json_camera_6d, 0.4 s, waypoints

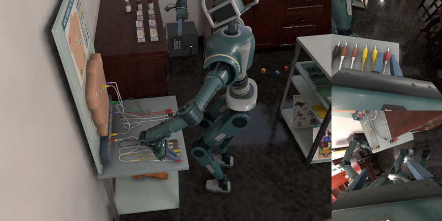R 80 -453 1740, -6 99 11, 6 -11 99, 110. L 47 244 1583, 71 52 47, -1 68 -73, 19. Base. Camera 2028, -4 -73 -68
{"right": {"position": [0.080, -0.453, 1.740], "rotation": [-0.996, -0.069, 0.048, 0.055, -0.110, 0.992], "gripper": 0.110}, "left": {"position": [0.047, 0.244, 1.583], "rotation": [0.702, -0.521, -0.486, -0.005, 0.678, -0.735], "gripper": 0.019}, "base": [0.000, 0.000, 0.000]}

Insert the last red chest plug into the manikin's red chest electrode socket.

{"right": {"position": [0.080, -0.453, 1.740], "rotation": [-0.996, -0.069, 0.048, 0.055, -0.110, 0.992], "gripper": 0.110}, "left": {"position": [0.056, 0.258, 1.592], "rotation": [0.701, -0.503, -0.506, -0.043, 0.678, -0.734], "gripper": 0.019}, "base": [0.000, 0.000, 0.000]}
